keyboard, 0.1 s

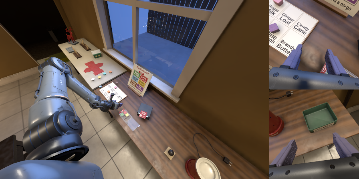R 387 701 -311, 61 71 35, 50 0 -86, 94. L -157 749 446, 27 77 58, 91 -1 -42, 60. Base. Head 59 51. Camera 838, 0 77 64, 100 0 0

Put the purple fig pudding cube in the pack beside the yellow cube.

L> a14 f1 w15 q6
